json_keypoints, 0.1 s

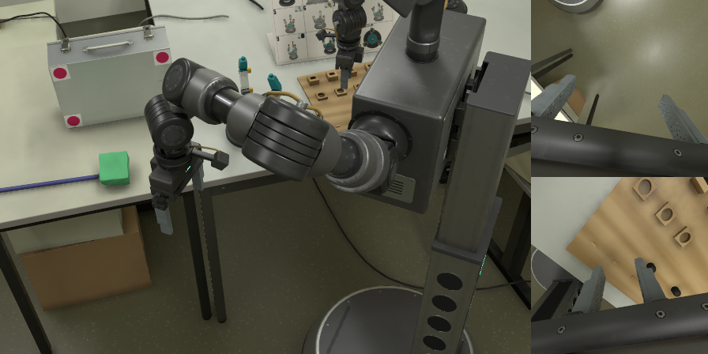R 347 -427 148, 0 0 -100, 15 -99 0, 40. L 359 455 484, 0 0 -100, 0 100 0, 110. Base. Camera -198 1213 1494, 31 -63 -71, -91 -42 -3
{"right": {"points": [347.1, -426.8, 267.6, 342.3, -397.2, 147.6, 351.5, -456.8, 147.7]}, "left": {"points": [359.1, 455.6, 603.6, 359.1, 520.4, 483.6, 359.1, 390.4, 483.7]}, "base": [0.0, 0.0, 0.000]}

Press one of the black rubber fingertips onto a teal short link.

{"right": {"points": [309.9, -466.9, 234.5, 305.4, -437.5, 114.4, 314.4, -497.2, 114.6]}, "left": {"points": [358.8, 455.3, 603.4, 358.8, 520.3, 483.4, 358.8, 390.3, 483.5]}, "base": [0.1, -0.1, 0.000]}
